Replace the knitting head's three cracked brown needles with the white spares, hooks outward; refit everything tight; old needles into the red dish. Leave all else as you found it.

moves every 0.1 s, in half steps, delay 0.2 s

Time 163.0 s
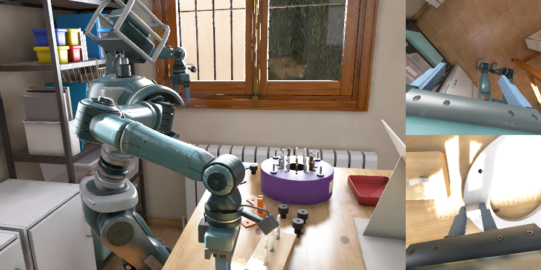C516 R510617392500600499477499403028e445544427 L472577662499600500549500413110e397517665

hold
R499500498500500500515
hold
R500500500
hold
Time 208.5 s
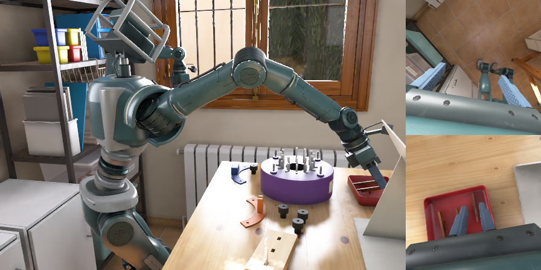C516 R624606476554584489482499402024e530523474 L472577662499600499549500413110e397517665

R490466514498496504500e487484491
R471450537497494507500e476472484
R451442557496490512500e468466480
R427442565494486516500e463466471
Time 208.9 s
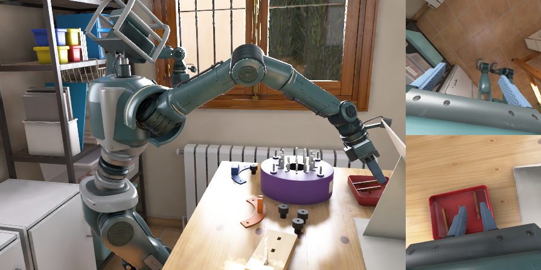C516 R622601478552585489484498401028e529521473 L472577662499600499549500413110e397517665

R411452561492484517500e458472463
R397460544495482518500e451478453
R386466522495480518500e444478448
R383476491494480520500e434482440
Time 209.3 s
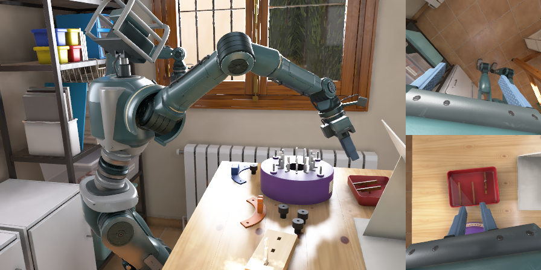C516 R605590492543590491495492400028e521514467 L472577662499600499549500413110e397517665

R384484462494482520500
R392492438496482519500
R400496424497482518500
R408500411497484518500e412514440
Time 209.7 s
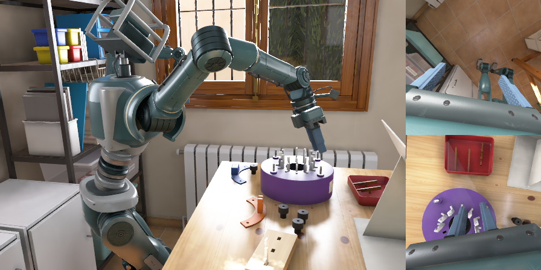C516 R581584489533594493511489401028e506510454 L472577663499600499549500413110e397517665

R416502404497484518500e410508455
R424504399499484517500e412508466
R429508396499486517500
R434508392498486515500
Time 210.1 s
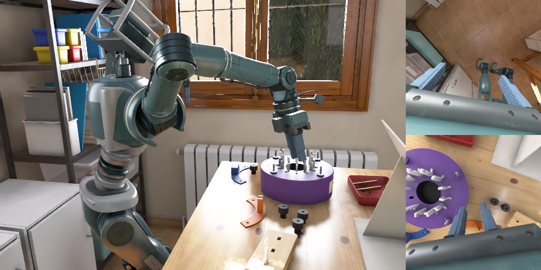C516 R564584472524597495524489404028e486513440 L472577662499600499549500413110e397517665

R439508389500486514500
R443510387500486514500
R446512388501486513500
R450514387501486513500
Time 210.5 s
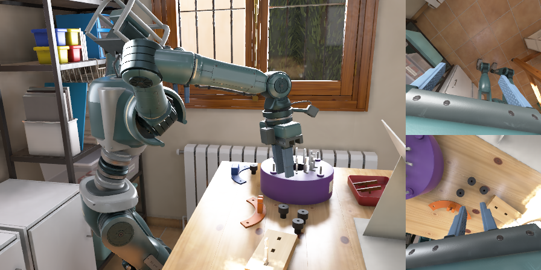C516 R548586446513599497537492407028e470516436 L472577662500600499549500413110e397517665

R453516385500486512500
R457520387500486512500
R461524394500488512500
R470526412500492507500
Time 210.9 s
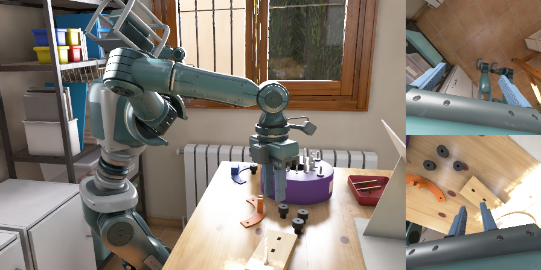C516 R538590422505600499548497412028e462520433 L472577662500600499549500413110e397517665

R479526433499496503500
R486522459
R494516480498500501500
R498508494
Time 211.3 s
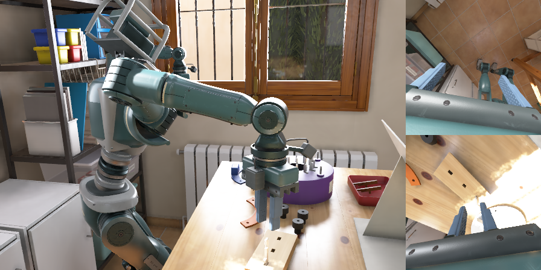C516 R532595404501600500552499415028e462524431 L472577662500600499549500413110e397517665

hold
R500500500
hold
R502502499500494500500
R502504499501470502500
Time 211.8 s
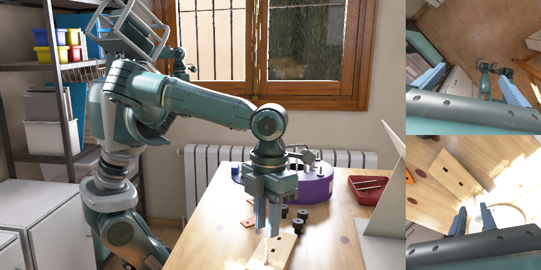C516 R531597403500600499552499415028e462525430 L472577662499600499549500413110e397517665

R501506497501442502500
R500506496500430500500
R498506497500432500503
R499512498501458502500
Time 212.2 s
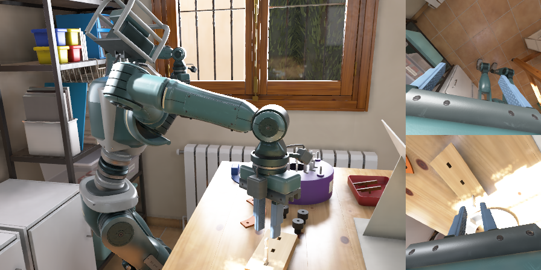C516 R532598403500600499570499429028e462527429 L472577662499600499549500413110e397517665

R500518500
R500528500500498500500
R500534500
R500528500
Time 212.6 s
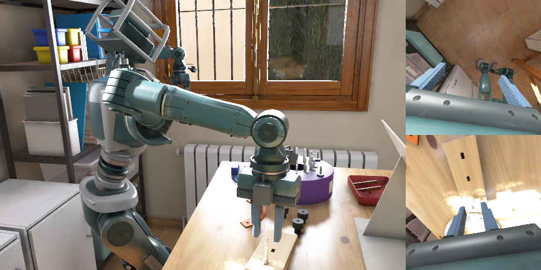C516 R531600402500600499589500455031e462529428 L472577662499600499549500413110e397517665

R500518500500500500469
R500508500
hold
hold
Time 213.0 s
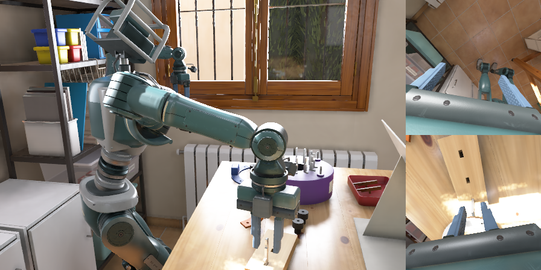C516 R531606402500600499590499456031e462531428 L472577662499600499549500413110e397517665

hold
hold
R500498500
R500486500
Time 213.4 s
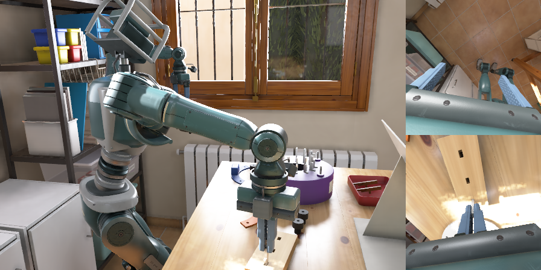C516 R531606402500600499590499456005e463531428 L472577662499600499549500413110e397517665

R501470502500502500500
R503452512500512500500
R509440530500526500500e494480509
R519440559499546498500
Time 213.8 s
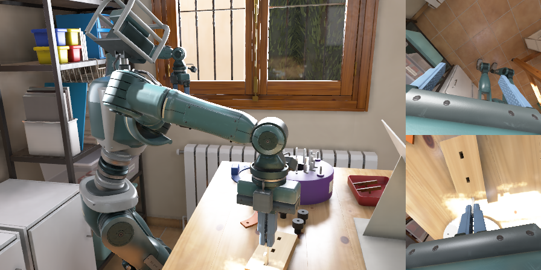C516 R531602403500600499589499454004e462530428 L472577662499600500549500413110e397517665

R528448586499562498500
R534456602500570500500
R535460608500570500500
R535466611499570498500
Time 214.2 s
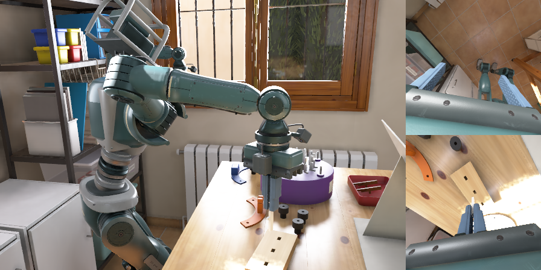C516 R536589417500600499565499424004e462523431 L472577662499600500549500413110e397517665

R536468612501570497500
R536470612501570497500e540480515
R536472612499570498500e546488513
R537476611499570498500e553478523
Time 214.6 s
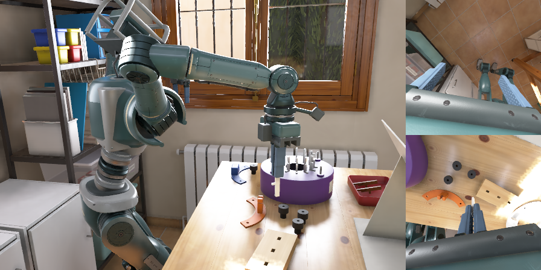C516 R544581442500600498518499402004e469513437 L472577662499600500549500413110e397517665

R536476612501570497500e560484524
R537478614501570497500e560480531
R537480614501570497500e565480539
R538482616501570497500e569486542
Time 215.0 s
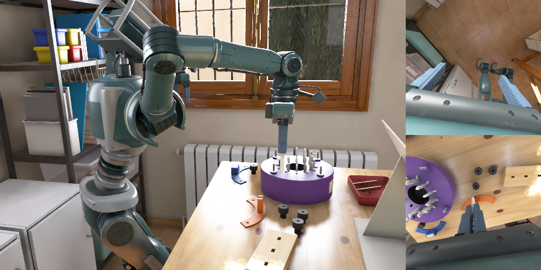C516 R551575467499600498466498406004e480510441 L472577663499600500549500413110e397517665

R537486614501570497500e571490545
R537490614502570496500e569490553
R537494614502570496500e569496556
R532502603502560499500e567508550
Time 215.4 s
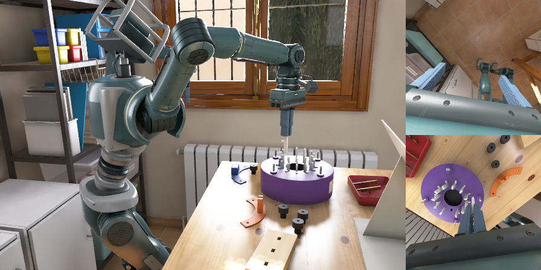C516 R559572492499600498423498436004e496506451 L472577662499600500549500413110e397517665

R528516582502544499500e560516538
R518540548502524499500e541520519
R510558520502510499500e525520506
R504556507
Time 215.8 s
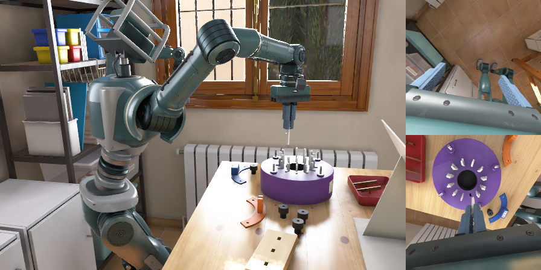C516 R565573510498600499405498469004e510506462 L472577663499600500549500413110e397517665

R503542501
R502524499
R501510497
hold
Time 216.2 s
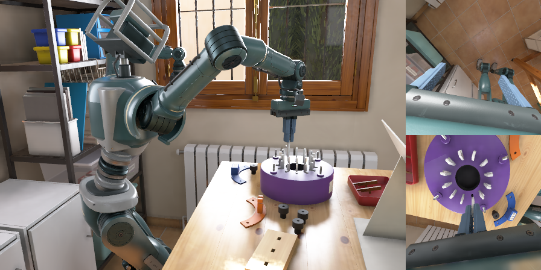C516 R566584513498600500404498473004e514510464 L472577662499600499549500413110e397517665

R500500500
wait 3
R502504499
R503508498
R503510498
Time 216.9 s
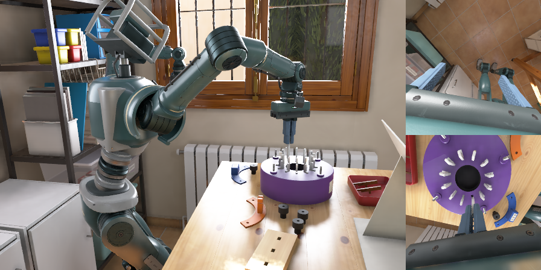C516 R566585513499600500404499473004e515510464 L472577662499600499549500413110e397517665

R502510499
R500510500
R500510500
R500512500
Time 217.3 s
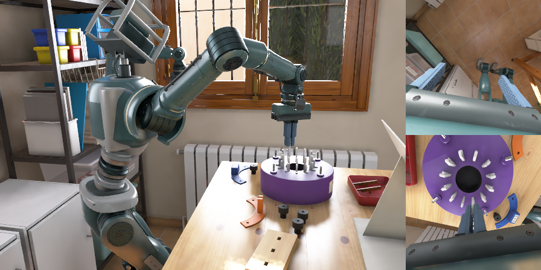C516 R566587513499600500404499473004e515511464 L472577662499600499549500413110e397517665

R500512500
R500512500
R500510500
R500510500
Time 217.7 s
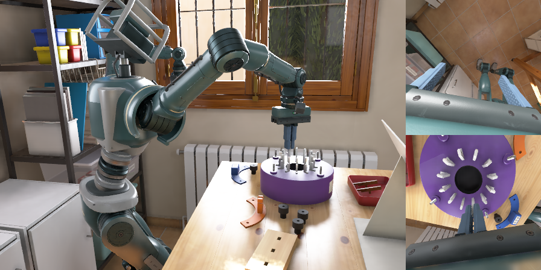C516 R567590513499600500404499473004e516511464 L472577662499600499549500413110e397517665

R500510500
R500512500
R500512500
R500510500
